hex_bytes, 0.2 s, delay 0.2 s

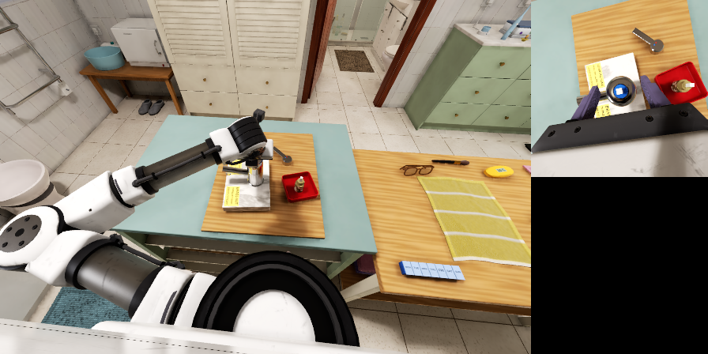R -35 455 433, 1 83 55, 100 0 -1, 72. Camera 624, 0 79 61, 100 0 0

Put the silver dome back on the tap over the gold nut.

7F2800815800800800B60
